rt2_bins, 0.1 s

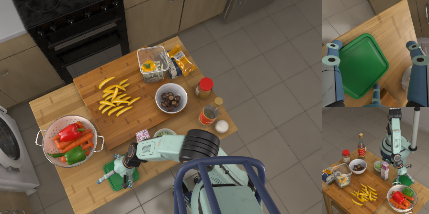R 280 405 33, -2 54 -84, 87 42 25, 142, tips 0 -88 144, 73 42 146, -78 50 141. Camera 112 319 1294, 27 -20 -94, -48 -88 4

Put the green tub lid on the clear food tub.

0 128 128 128 128 128 128 8 128 128 128 128 128 128 127 129 128
